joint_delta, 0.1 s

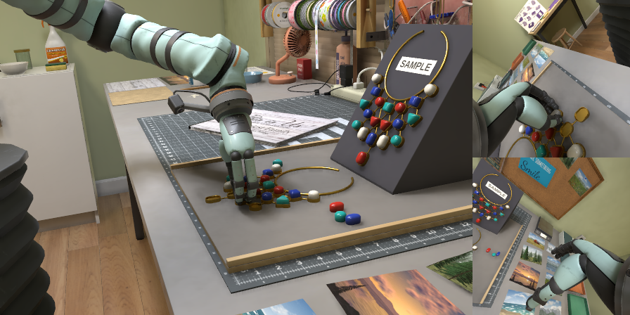R joints 124 34 -89 104 -129 93 -109, 464 56 325, 0 0 -100, 100 0 0, 81, tips 13 -10 103, 18 89 104, 3 90 105. L joints 23 66 -36 109 98 -56 -23, 408 249 26, 0 0 -100, -39 92 0, 8, tips 13 -29 104, 18 -50 105, 4 -50 105. Torso joints 232. Camera 485 -395 286, -11 95 -30, 99 10 -7

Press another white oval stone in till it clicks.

R500500500499500500500500 L500500500499500500499492t500497499i500502499m500501500
